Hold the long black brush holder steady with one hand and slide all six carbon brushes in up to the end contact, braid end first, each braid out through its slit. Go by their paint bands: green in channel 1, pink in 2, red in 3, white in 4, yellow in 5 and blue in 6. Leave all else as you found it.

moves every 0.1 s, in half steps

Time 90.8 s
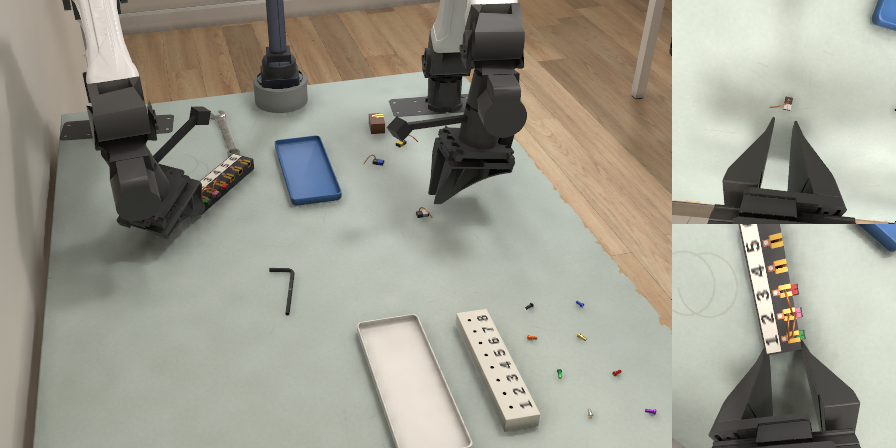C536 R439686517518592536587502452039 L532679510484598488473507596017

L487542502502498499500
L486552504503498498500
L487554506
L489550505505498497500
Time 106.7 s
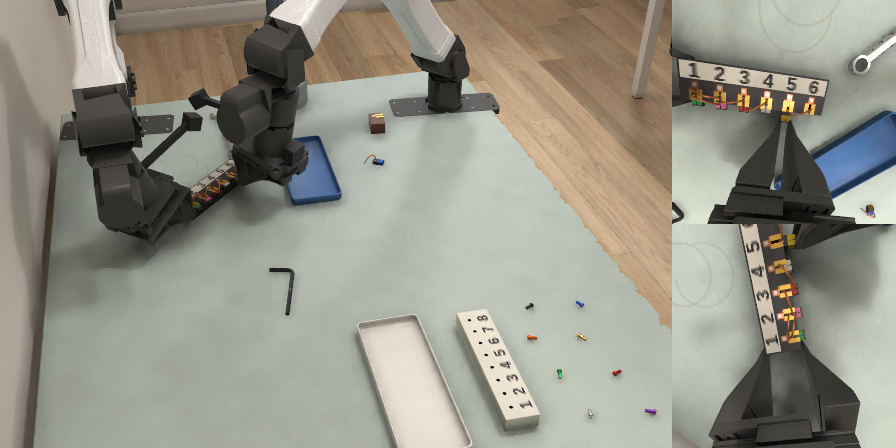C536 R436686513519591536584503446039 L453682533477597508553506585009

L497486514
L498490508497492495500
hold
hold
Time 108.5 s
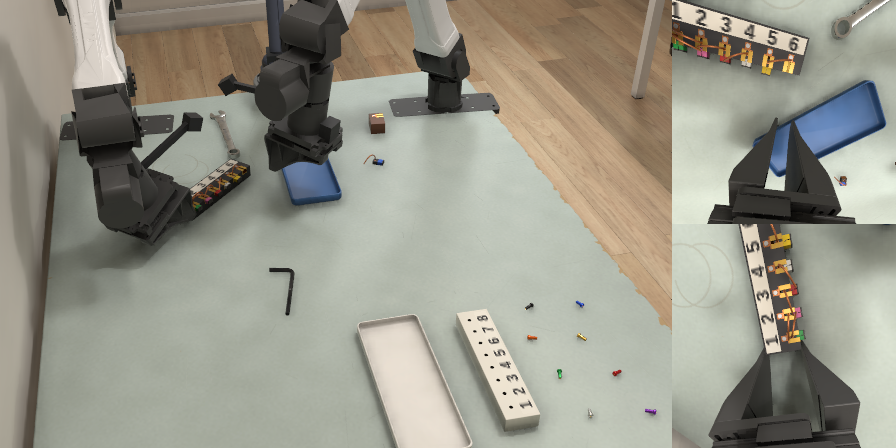C536 R436686513519591536584504445039 L468677533480598504545506589017

L671478541490484499500
L673490544489484498500
L669504546491486497500
L662514546491486497500
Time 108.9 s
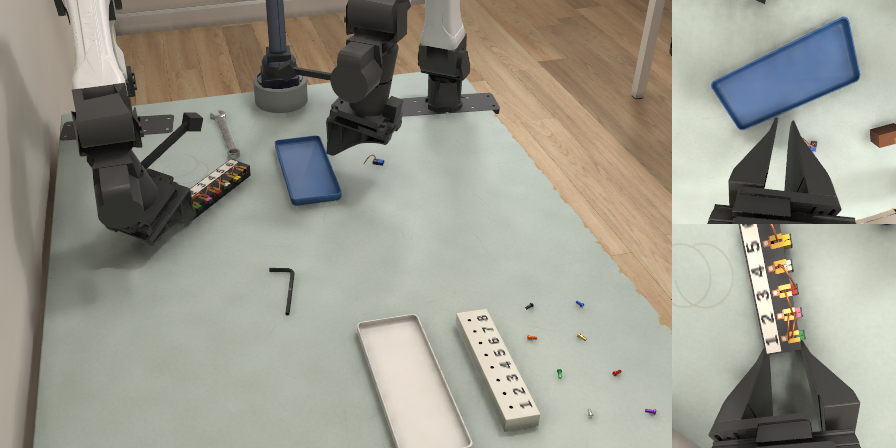C536 R436686513519591536584504445039 L494674540481598500535507594017

L650522542492486496500
L626524535492486496500
L600526525492490496500
L569522517492494496500
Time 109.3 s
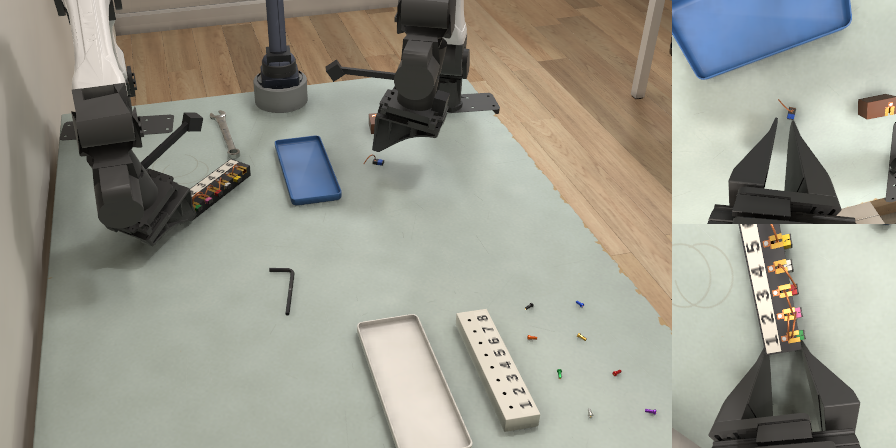C536 R436686513519591536584504445039 L512678546483598498526506596017

L543518507493498497500
hold
hold
hold
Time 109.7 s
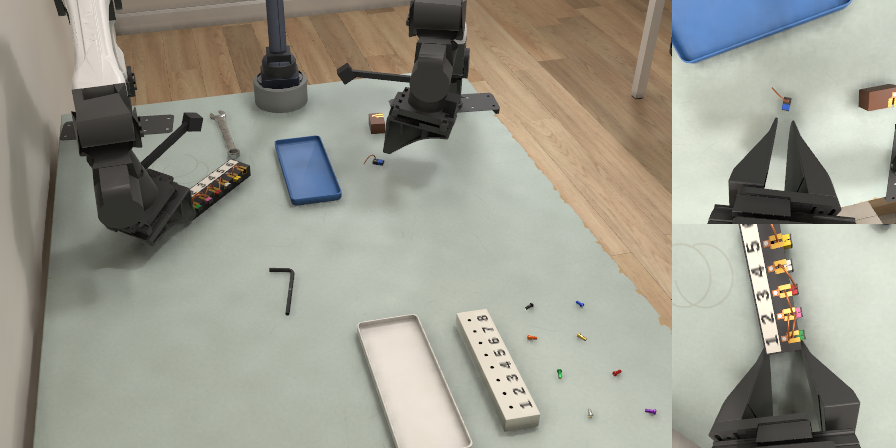C536 R436686513519591536584504445039 L515679547483599498525507596017

hold
L499514498497500499500
L493528500499500498500
L491540504501498497500
L490546507
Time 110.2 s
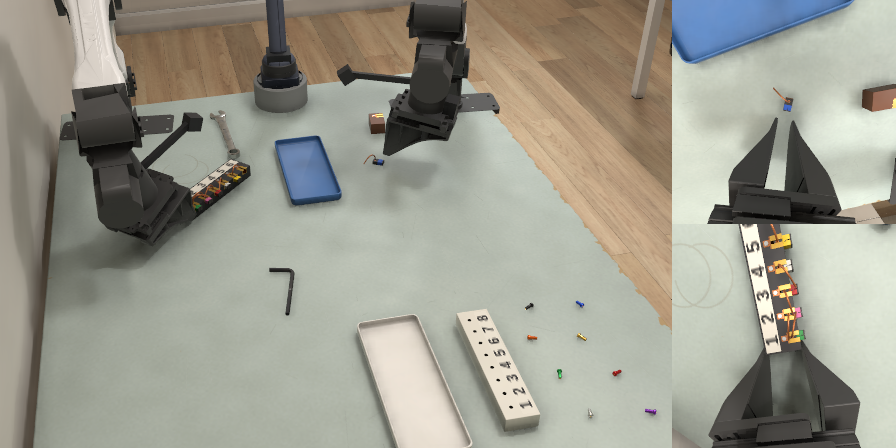C536 R436686513519591536584504445039 L515681547483598497526508596017

L491548508503498498500
L493542507503498498500
L494534506
L497524502502500499500
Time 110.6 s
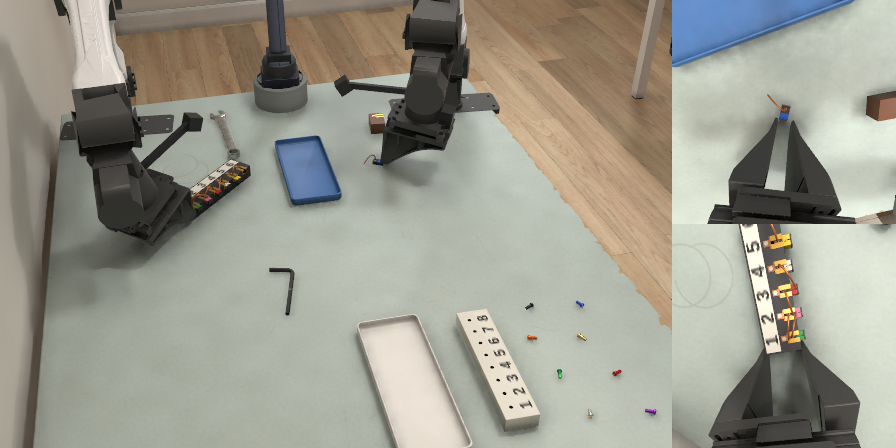C536 R436686513519591536584504445039 L514685548483599498526506596017

hold
hold
L499512503
hold
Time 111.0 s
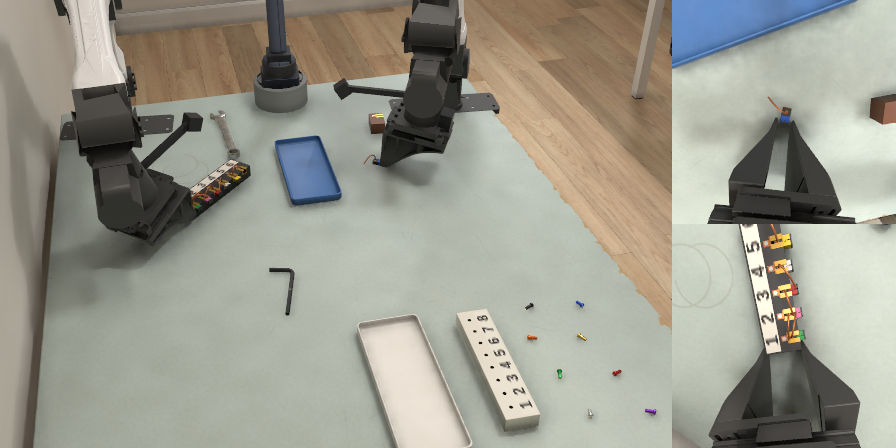C536 R436686513519591536584504445039 L513686548483599498526506596017

L501512504502500499492
hold
hold
L499510506503500498496
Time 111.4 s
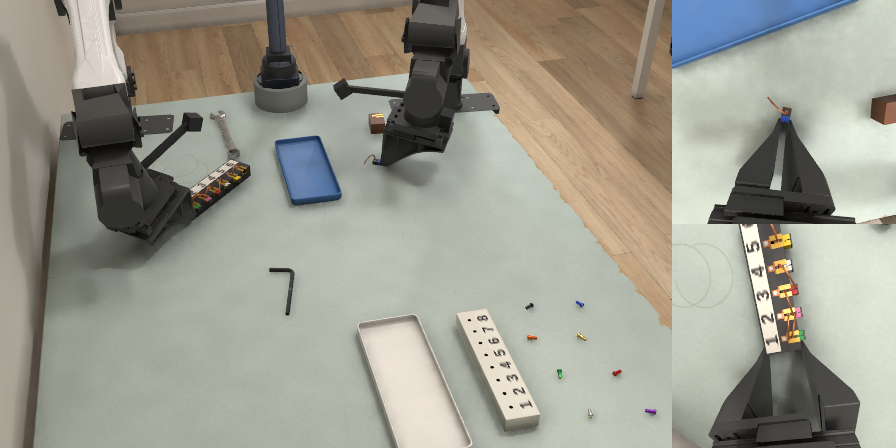C536 R436686513519591536584504445039 L513686548483599498526507596009

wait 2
L499508506
L500492507
L497472509
L487454509504500502500
L469438504504502507500
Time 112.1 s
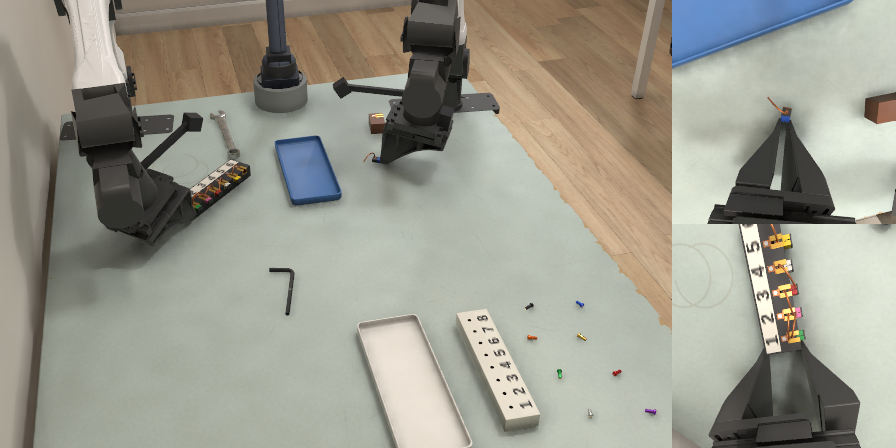C536 R436686513519591536584504445039 L513685549484599500526504596009

L445430489502506511500
L415434477503512512500
L383444472507520514500
L358460469512528514500
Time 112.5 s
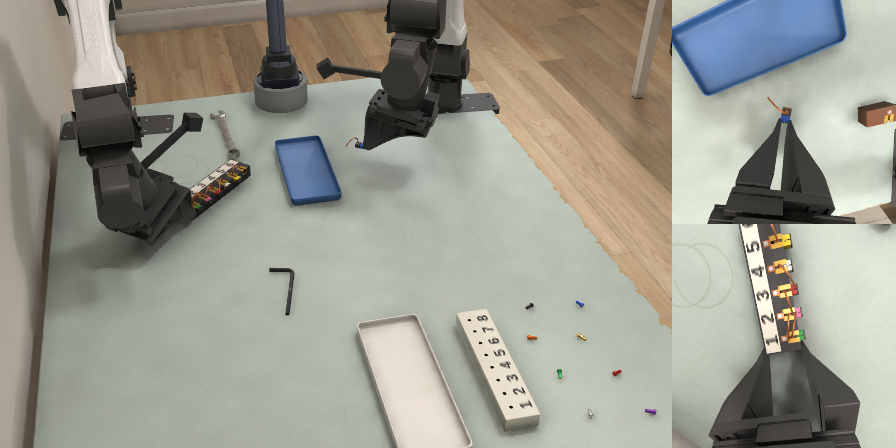C536 R436686513519591536584504445039 L503677545479598499533508594009

L341478466516532513500
L331492465516536513500
L330504464514536514500
L335516465513536513500
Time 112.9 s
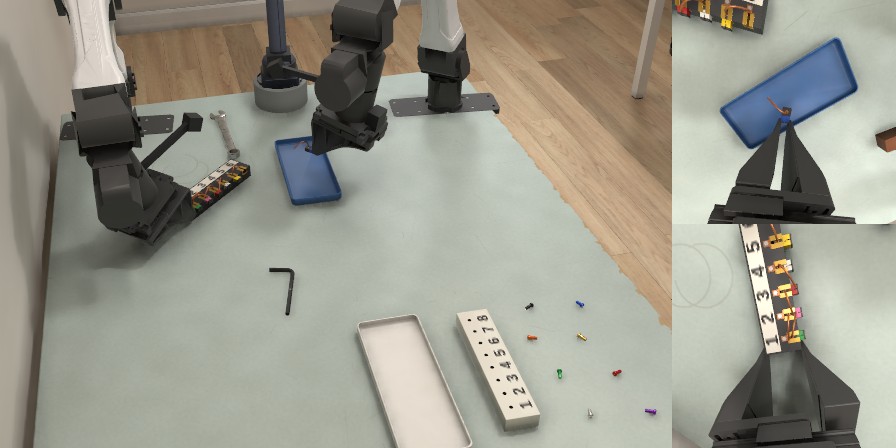C536 R436686513519591536584504445039 L481675539475597507548506588009

L352526475514530510500
L371532487
L397534501509514506500
L422530508506510506500
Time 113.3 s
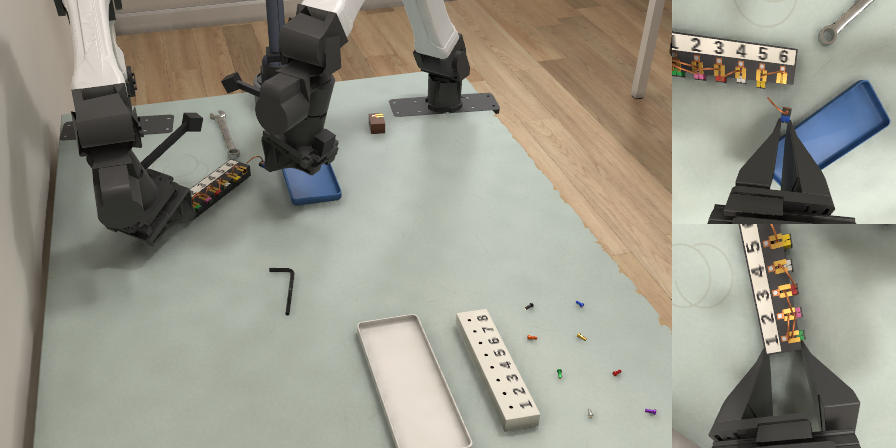C536 R436686513519591536584504445039 L465679535472595512556506582009

L441524512
L452518508502502506500
L458512501
L464508500500500507500
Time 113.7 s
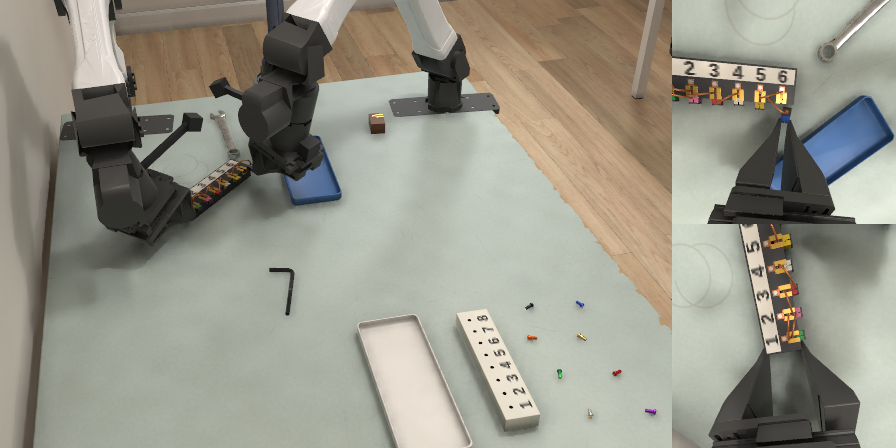C536 R436686513519591536584504445039 L459682538472595514559505581009

L467504500501500509500
L469502501
hold
L475502502503500508500
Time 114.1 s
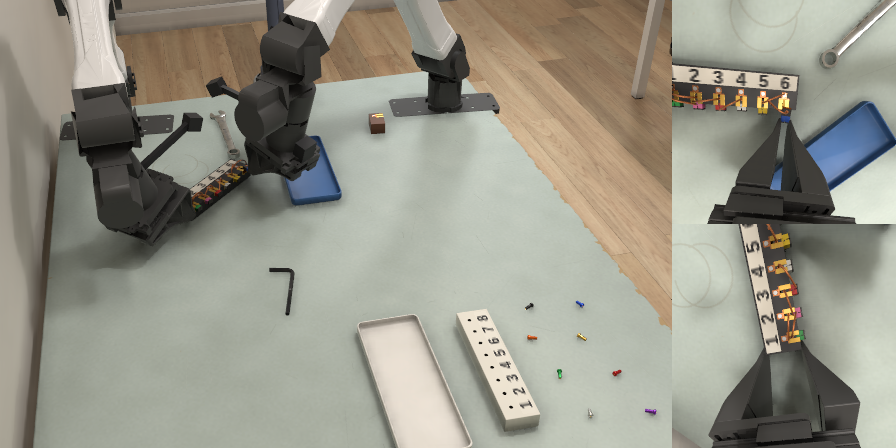C536 R436686513519591536584504445039 L457681538471595514559506581009

L478504500
hold
hold
hold
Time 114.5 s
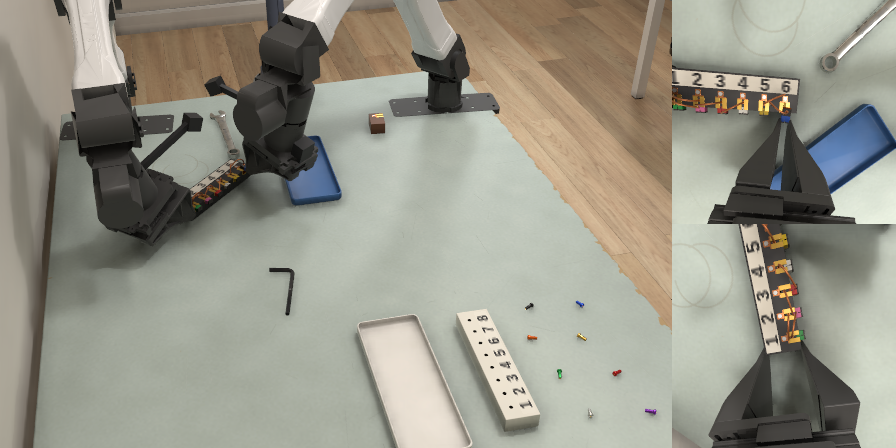C536 R436686513519591536584504445039 L457681538470594514559507581009

hold
L504504499502508496500
L519502500502516489500
L523498495501526487500
L522496490501532487500
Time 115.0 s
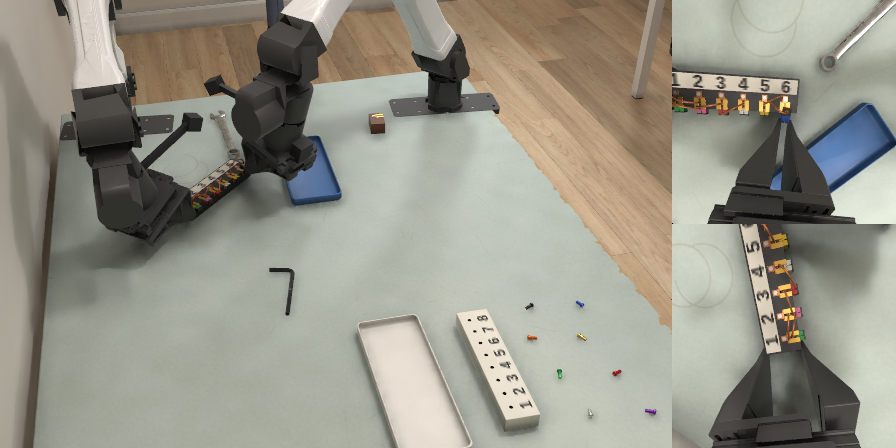C536 R436686513519591536584504445039 L457681538470594515560506580009

L518502488500536488500
L518512488501538490500
L519524490502534489500
L519532490503530491500
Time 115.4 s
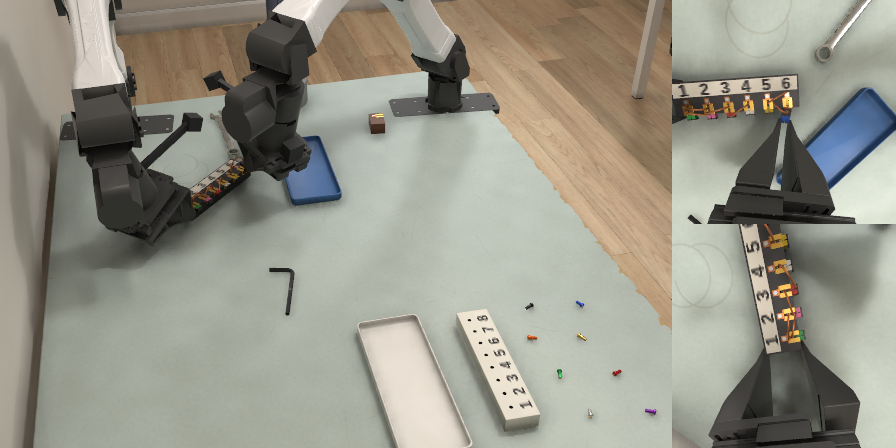C536 R436686513519591536584504445039 L457680536475595517571506570009

L514534488500524493500
L506532484496518498500
L502526482
L500520481494508502500
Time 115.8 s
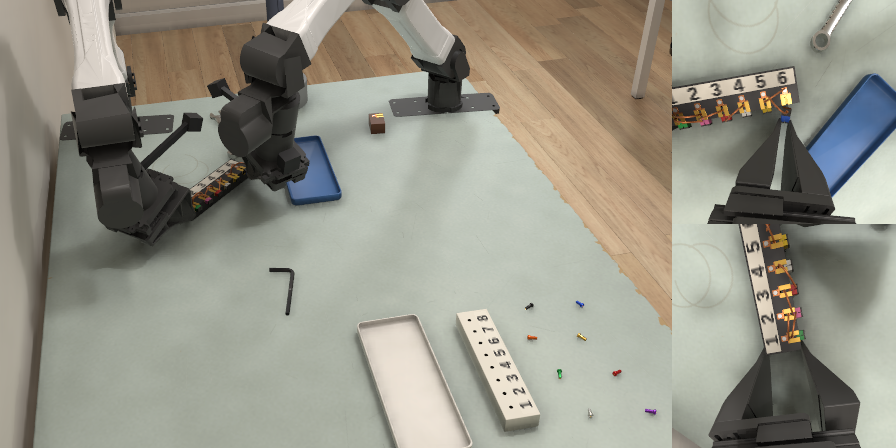C536 R436686513519591536584504445039 L458683535478596520577505563009

L497516481
L497514481
hold
hold
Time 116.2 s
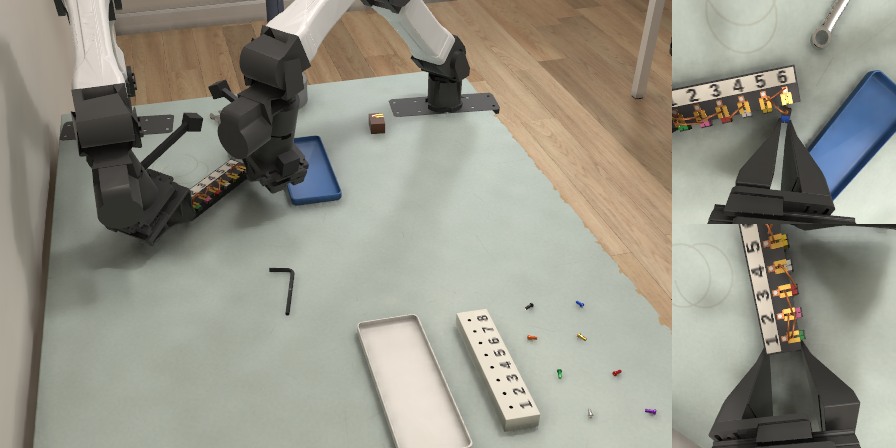C536 R436686513519591536584504445039 L458683534478596519578506562009

hold
L503496486496498505500
L506480487497496509500
L512478490498496511500
L518476495499496510500
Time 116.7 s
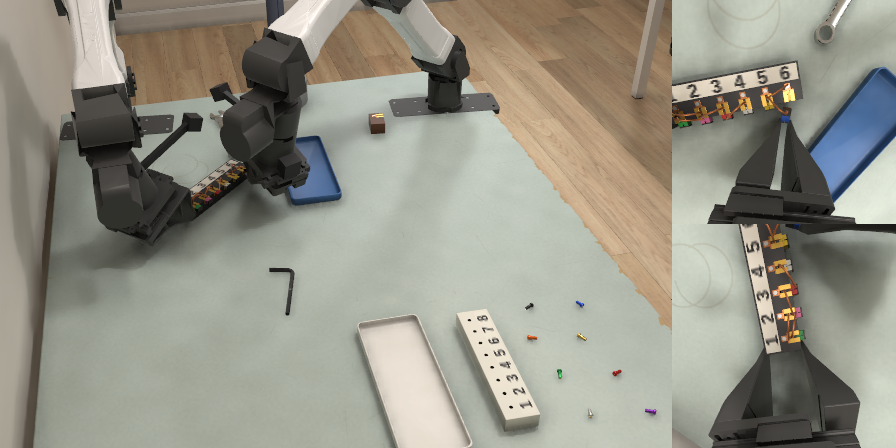C536 R436686513519591536583504445039 L459684533477595519578507563009

L516464502501498509500
L503452505500502507500
L492464510501506504500
L487484516506508501500
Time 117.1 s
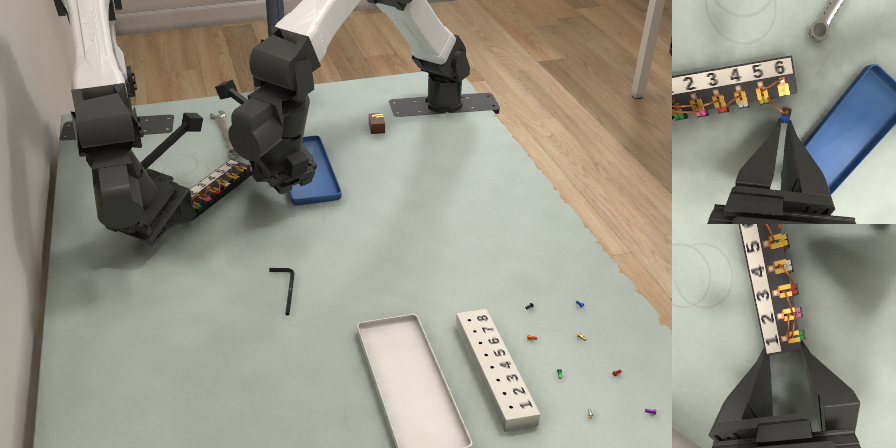C536 R436686513519591536583504445039 L461682534476595520577506563009

L479490516506506501500
L476494514
L472504511504504502500
L471512507502502503500
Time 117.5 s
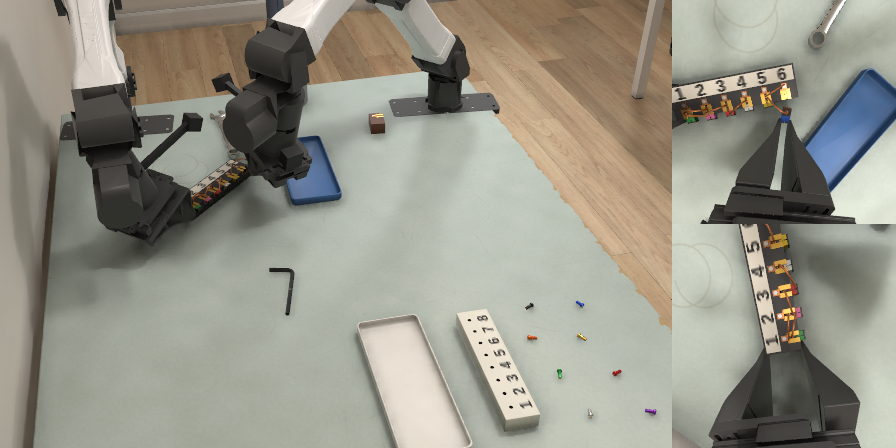C536 R436686513519591536583504445039 L458680535476595520578507562009

L484524501
L497534499503500501500
L503536498
L506538501504500499500
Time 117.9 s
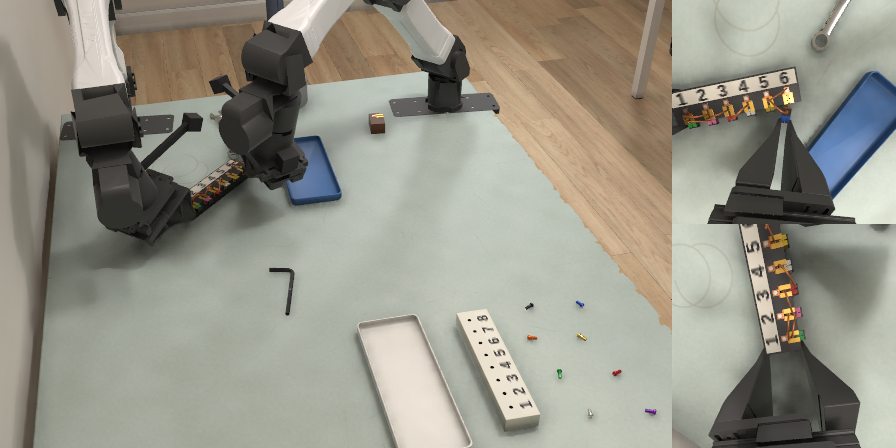C536 R436686513519591536583504445039 L457681534475595519579508561009

L506538506
L504532507
hold
L502524506
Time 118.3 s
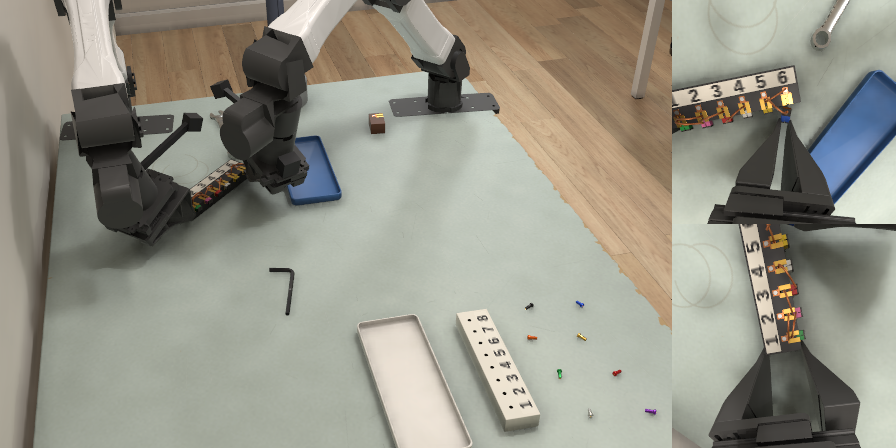C536 R436686513519591536583504445039 L458683535476595519579508561009

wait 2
L502510511506494494500
L504502517508490490500
L503500519508486487500
L506500520509482485500
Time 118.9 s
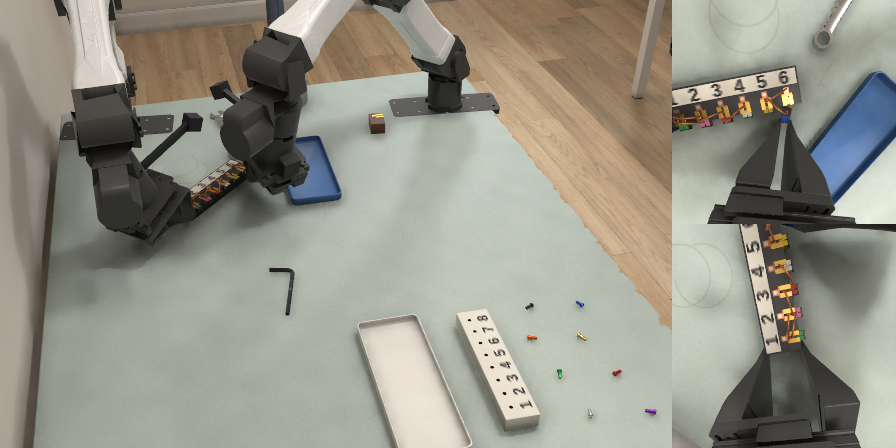C536 R436686513519591536583504445039 L457683535476595520578507562009

L505500518510484486500
L503498519
L499496517507490493500
L497496517
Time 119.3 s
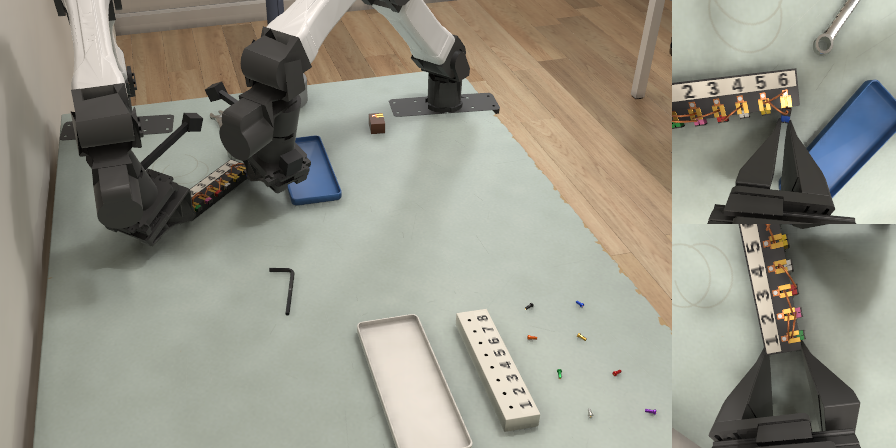C536 R436686513519591536583504445039 L458683536478595521574502567009

L495496515505496497500
hold
hold
L482482509499492510500
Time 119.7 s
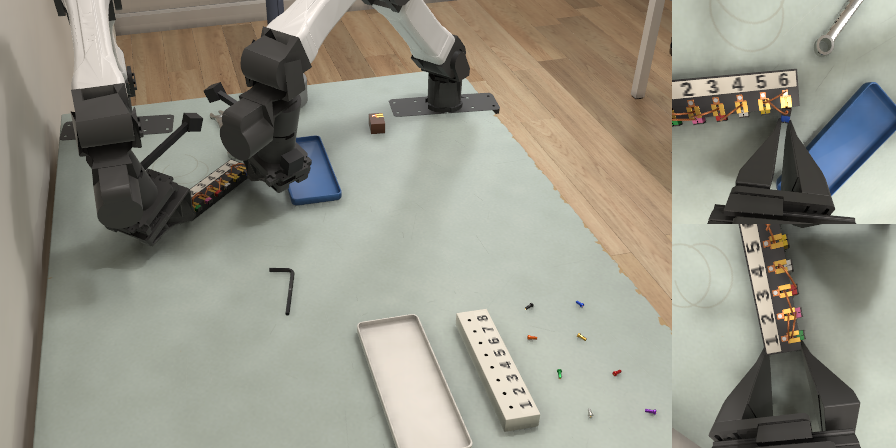C536 R436686513519591536583504445039 L458683536479595522573500569009

L469470504496484519500
L469468501494478523500
L471464495492476524500
L473466489491476523500
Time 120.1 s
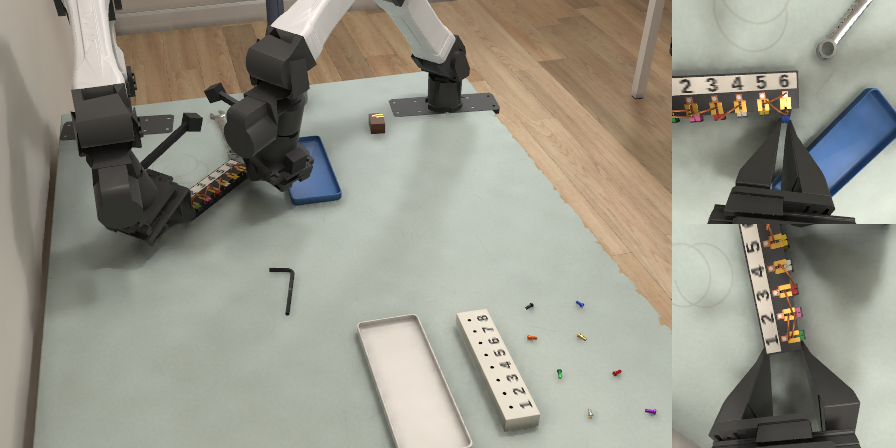C536 R436686513519591536584504445039 L457683537476595519568503573009

L473468484491478523500
L471470485
L472474490493486519500
L472474497495488515500
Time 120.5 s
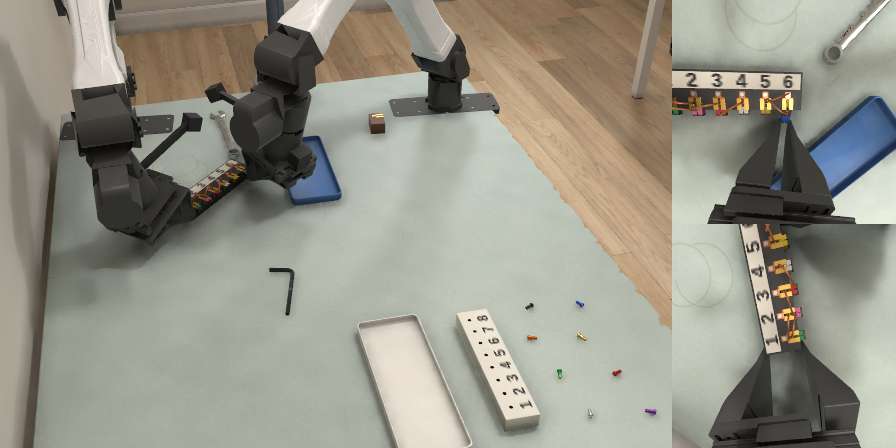C536 R436686513519591536584504445039 L457683536472595516563506577009

L469474504495488511500
L474474508493484504500
L478476510490480499500
L477474513488478496500
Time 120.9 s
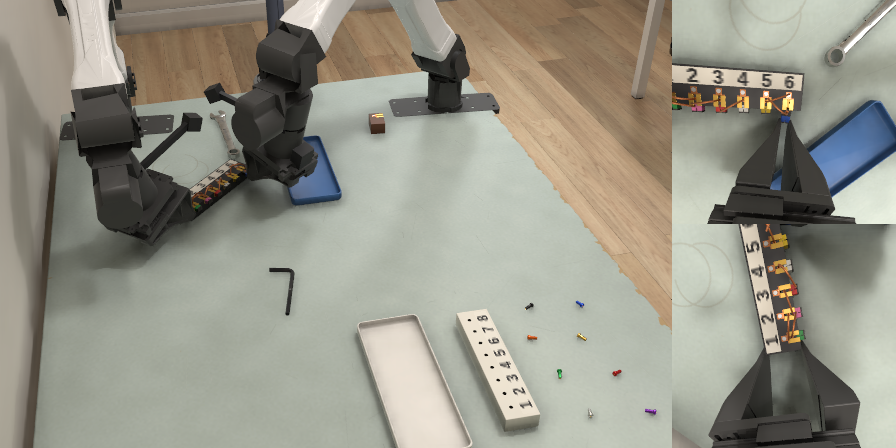C536 R436686513519591536584504445039 L457683537472595515560505580009

L477474515487478494500
L476474518489480495500
L472474519
L467478519498490504500
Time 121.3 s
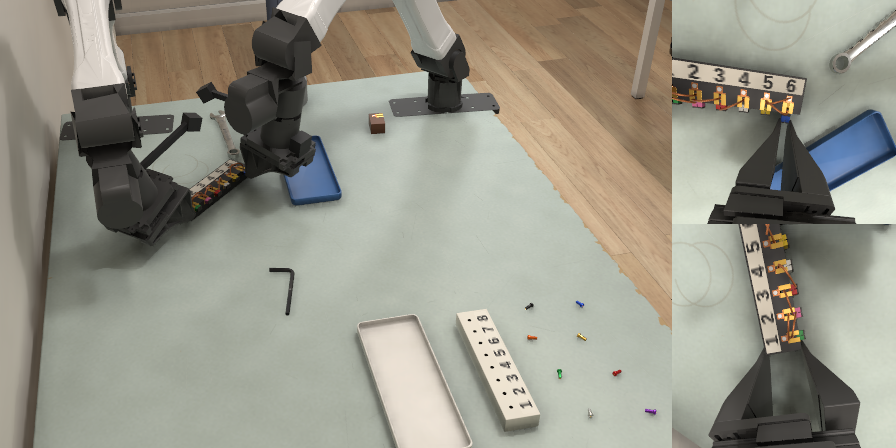C536 R436686513519591536584503446040 L456682538477597507552506585009

L460484519503494508500
L460490519
L458496520506500508500
hold
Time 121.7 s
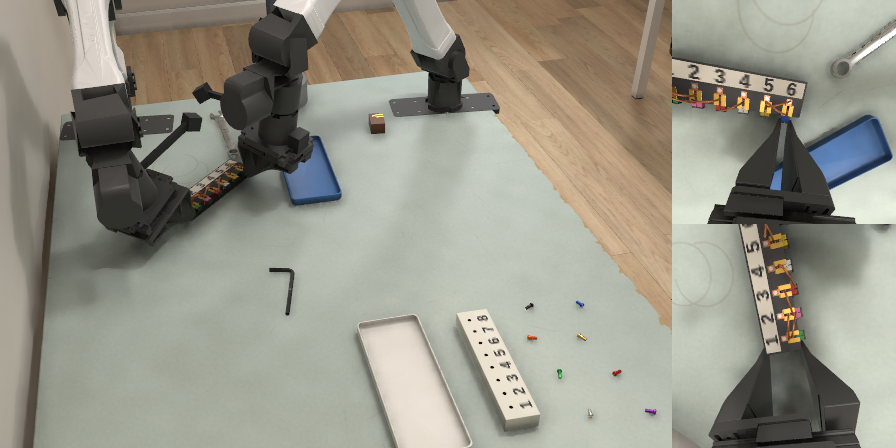C536 R436686513519591536584503446039 L455682538478597506550505587009

hold
hold
hold
L468480514499500506500
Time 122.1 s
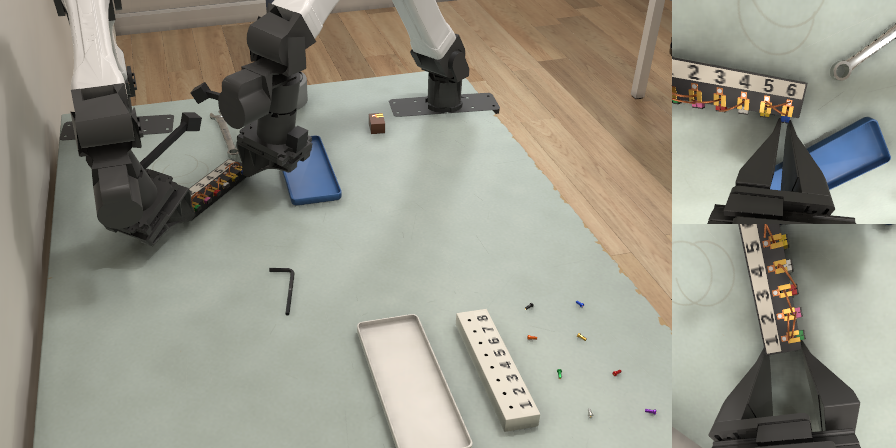C536 R435686513519591536584503446039 L455682539479598506549505587009

L473468510491498501500
L468470509
L463476510493498504500
L465486509
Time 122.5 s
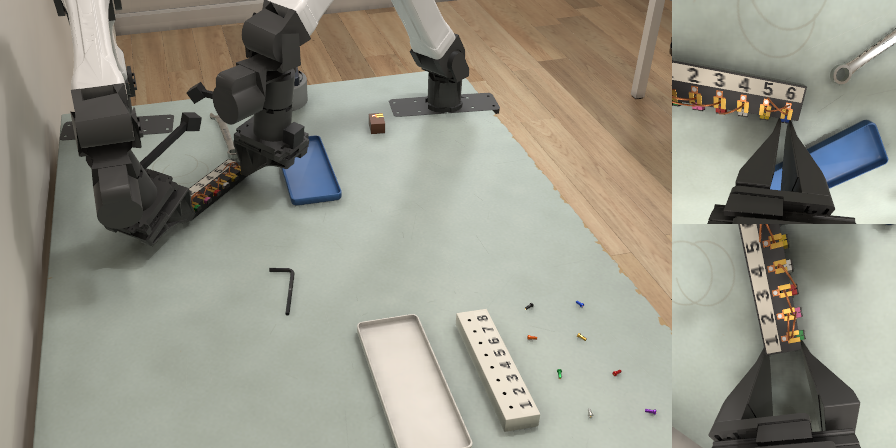C536 R435686513519591536584504446039 L454682539482598504548506587009

L464494511500500507500
L463496513
L463498513
L463498513503502508500
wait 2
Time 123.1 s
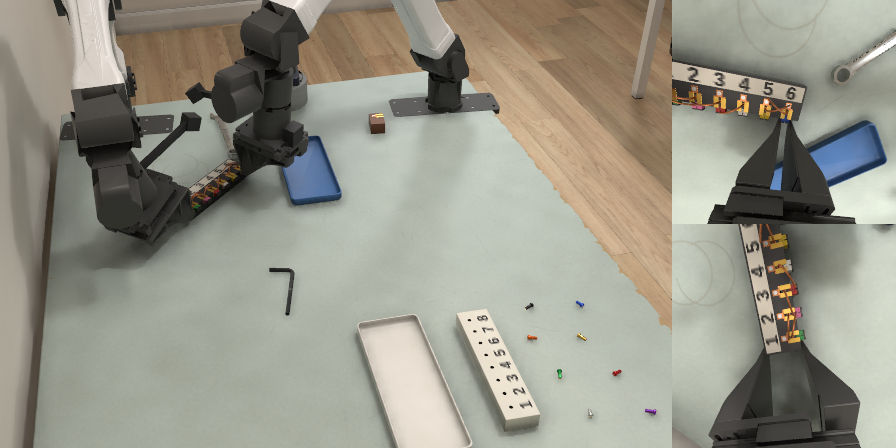C536 R435686513519591536584503446039 L454682539483598503548506588009

L463498513501502509510
L463498513502502511508
hold
L465498509
L469496508
L489486502503504508500
L511476495502502506500
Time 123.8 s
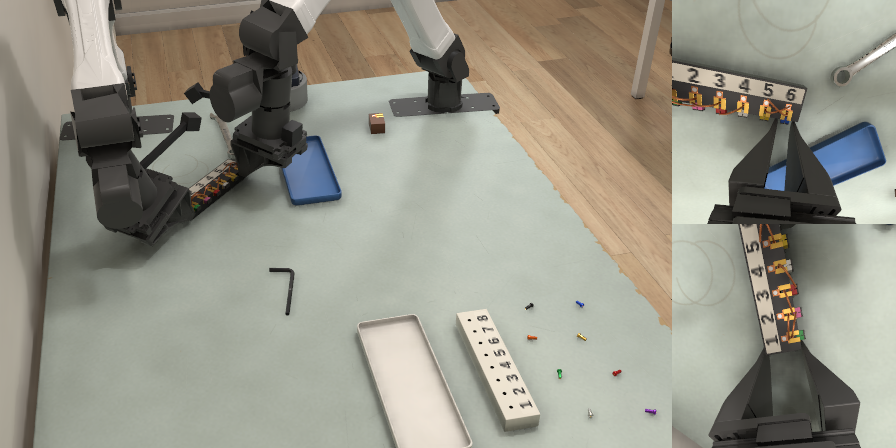C536 R435686513519591536584504446039 L454682539483599503547506588017

L521466488501502504500
L528456484
L529446483
L528438481
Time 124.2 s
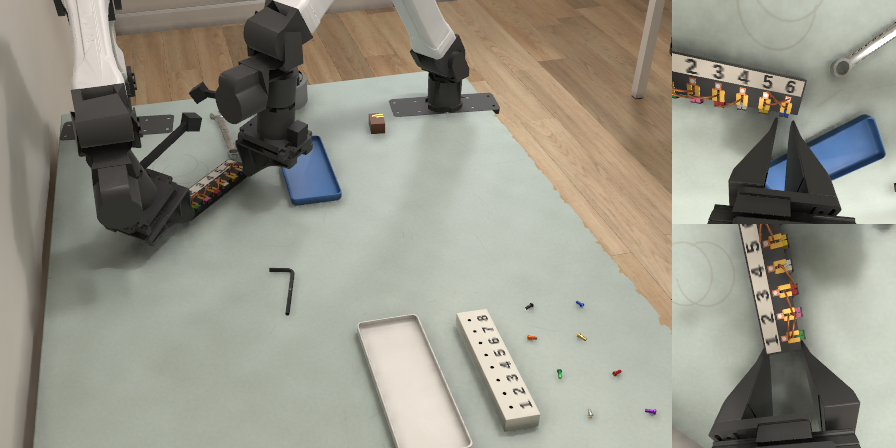C536 R435686513519591536584504446039 L457682538483599504547504588017

L518434481496502508500
L511438483
L505448489
hold
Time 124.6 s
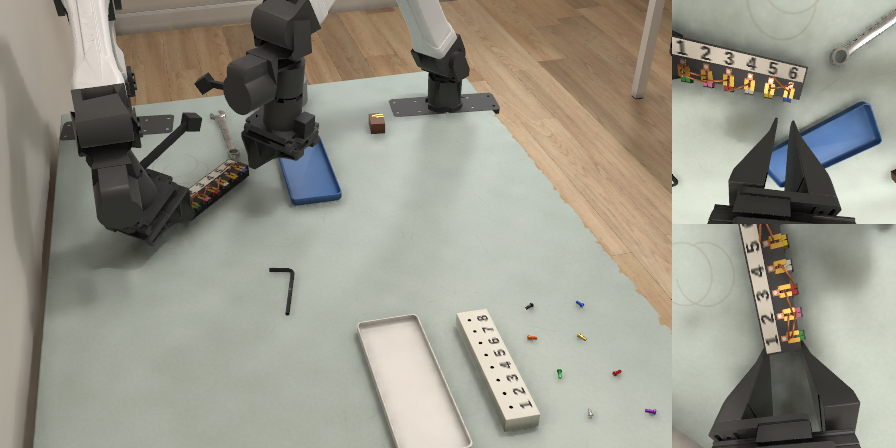C536 R435686513519591536584504446039 L460677536483598503547505588017

hold
hold
R488536482494502509513 L516470513499502503500
R492520496501502504500 L536466529503502501500
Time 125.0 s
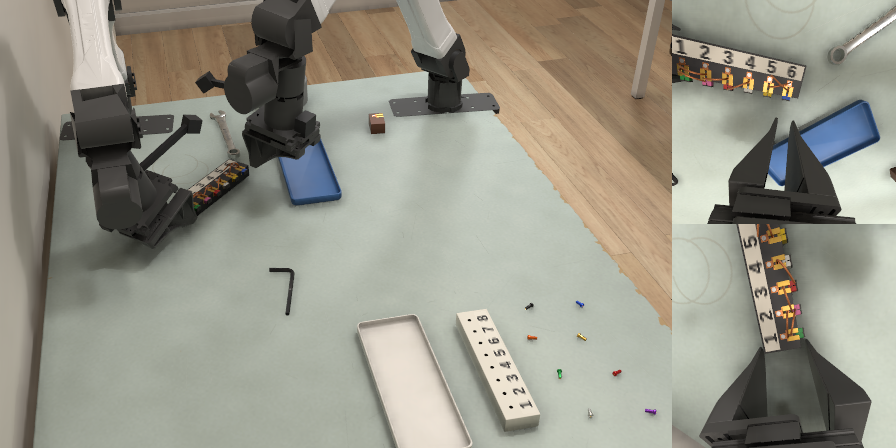C536 R435687513518592535584505445052 L460676536483598504547505588017

R496512505504502502500 L561454546
R496506505 L588444564505502497500
R495484503 L611432580
R496458501499502503500 L624422591505502497500
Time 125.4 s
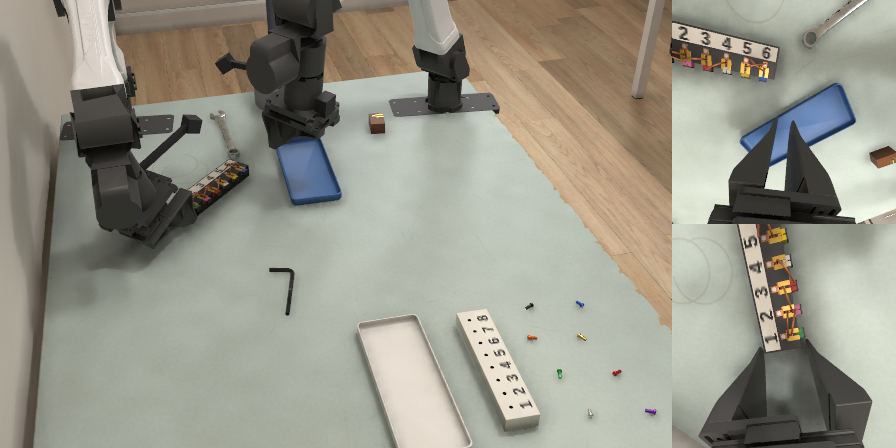C536 R435687513518591536584505445053 L469670542484599504547504588017

R496440501 L630418596
R496424498495502503500 L630418596
R507422493484504505500 L619426589503502498500
R520428494475504509500 L604438578502502496500
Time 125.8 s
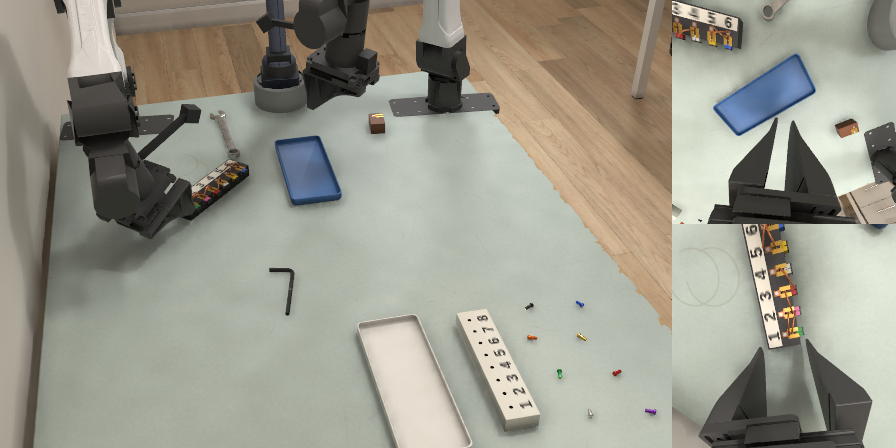C536 R435681513518592535583504445052 L485658553483599503547506588017

R532450512466508518500 L582456563502502496500
R544472538458510528500 L564470549
R558490577448512537500
R564500609442514543500
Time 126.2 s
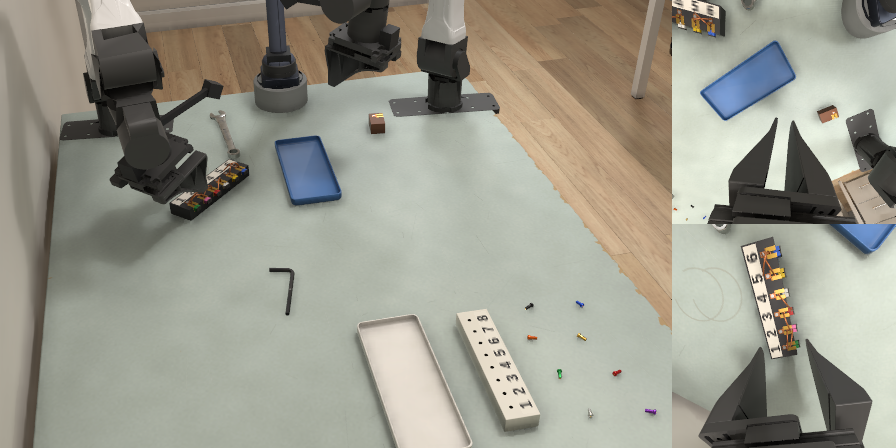C536 R441676520510597522583504444052 L492653558483599502547506588017

R571502619435512543500 L520500516503502498500
R573502615432510538500
R567506597436506530500
R555510576446506524500
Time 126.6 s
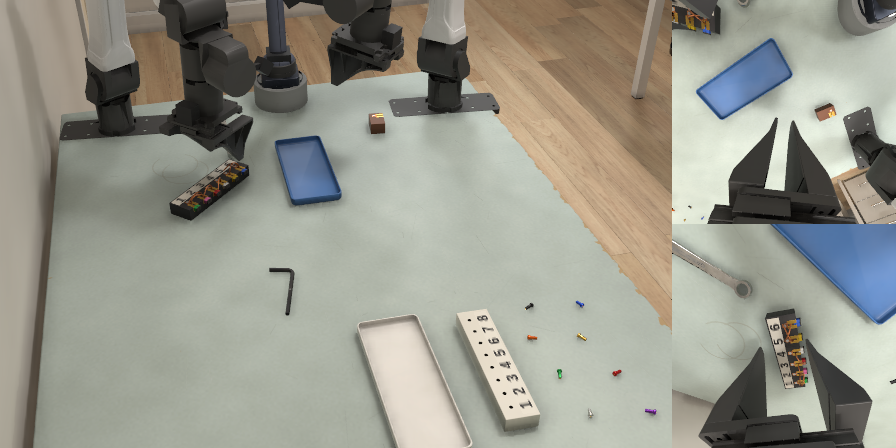C536 R451676540494600497585504448052 L493653559484599503547505588017

R537512550461508516500
R523510523471510510500
R509506503
hold
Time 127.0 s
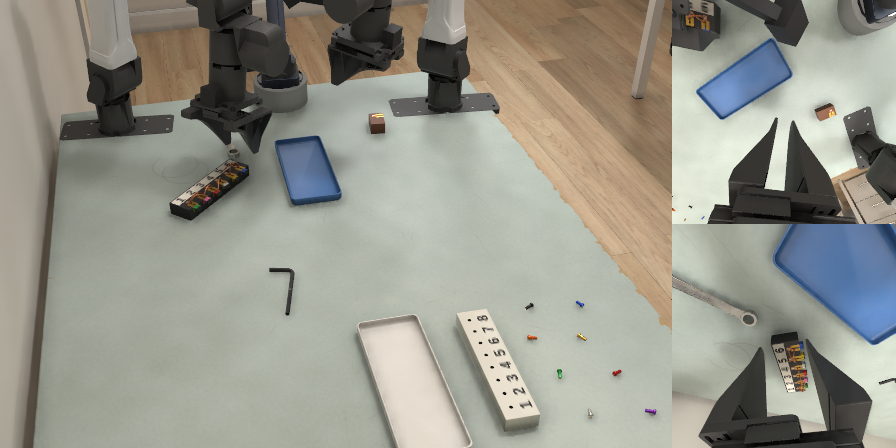C536 R455678545488598487584503447052 L493653559484599503547505588017

hold
R500496493
R501498494
R503508493493502497500
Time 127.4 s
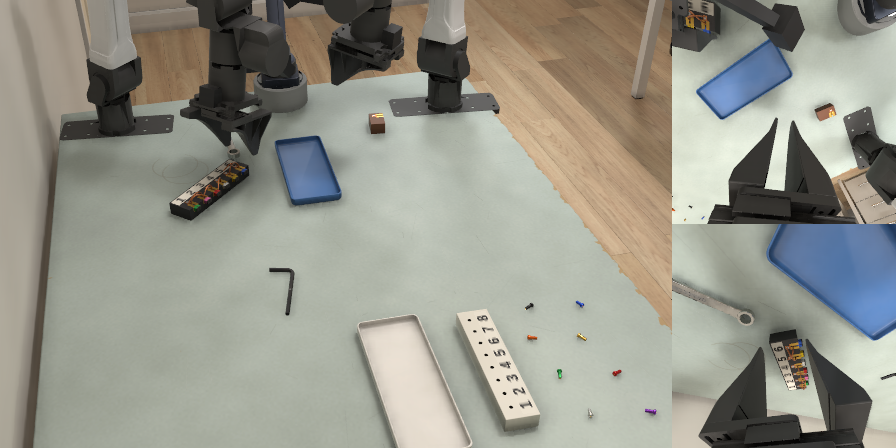C536 R455678545487598485583502445052 L493653559484599503547505588017

R502522492
R499540496494502499500
R497554499497502502500
R496556501
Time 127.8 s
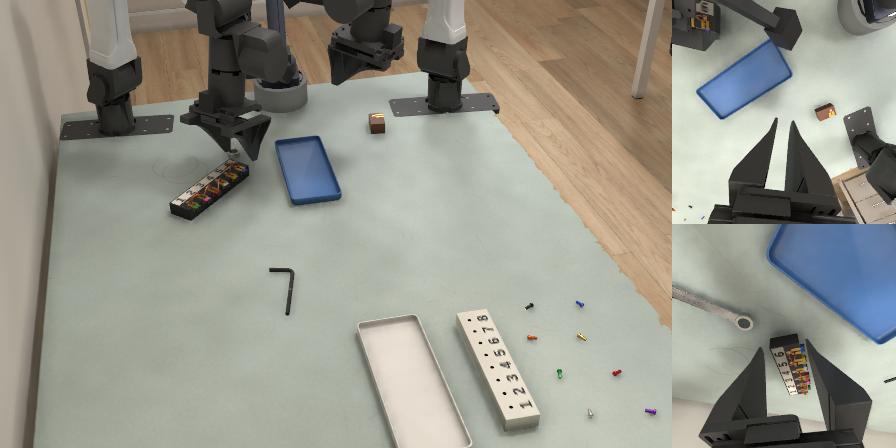C536 R455681545487598484583502445052 L493653559484599503547505588017

R497552499498502504500
R497544499
R497532499499500503500
R499522498
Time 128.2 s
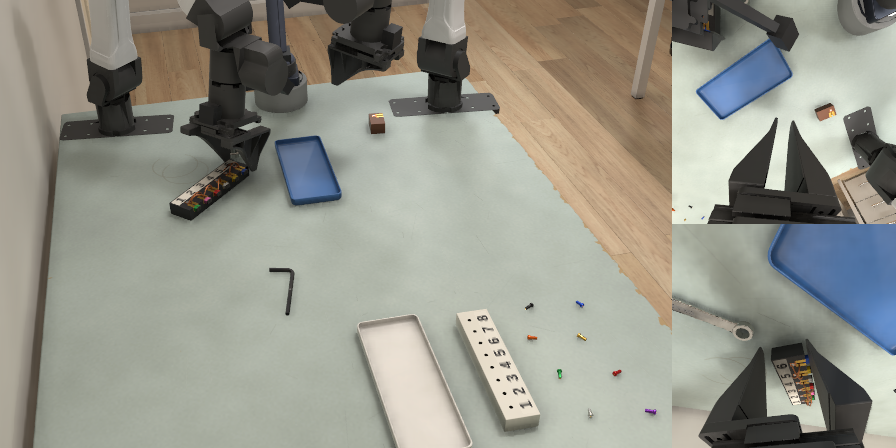C536 R454686545486598485583503444052 L493653559484599503547505588017

hold
hold
hold
R496514501499500503497
R496514501499500503496
